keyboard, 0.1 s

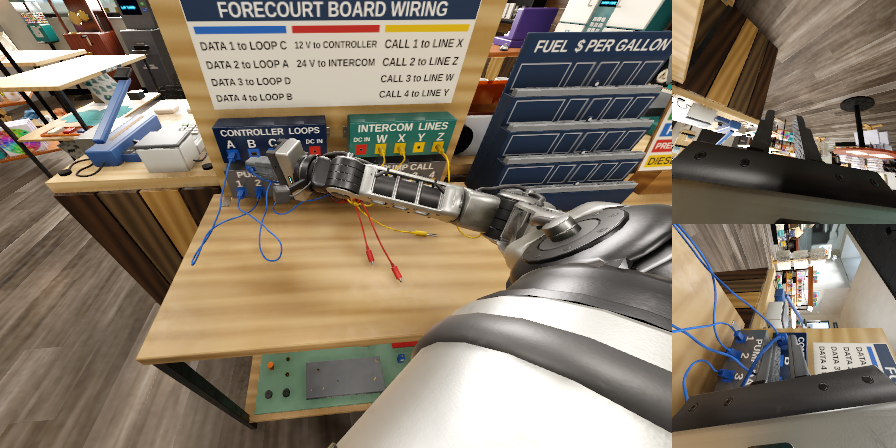R -169 262 457, -89 14 44, -20 -98 -9, 13. L -513 228 17, -41 76 49, -77 0 -64, 27. Base. Head -40 43. Camera 471, 0 68 73, 100 0 0

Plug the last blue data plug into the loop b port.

R> a1 r1 w12 k1 e3 j2 x9
